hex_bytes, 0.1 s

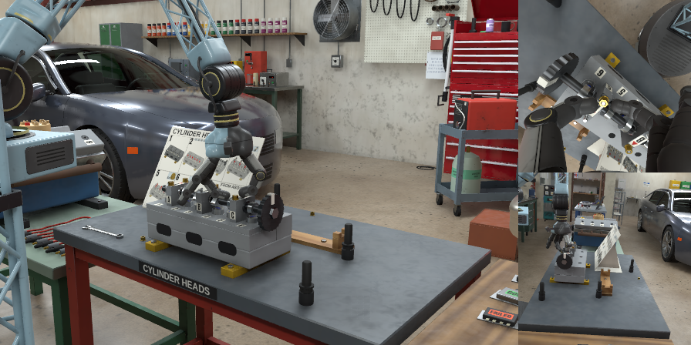R -59 344 1302, 10 100 1, -100 10 2, 20, tips 0 -22 158, 30 124 157, 0 21 160, -30 124 158. Camera 524, 0 21 98, 100 0 0

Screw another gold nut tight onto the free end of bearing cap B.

7E57EB79C800800800DB18007E480080080080080081E802800800800
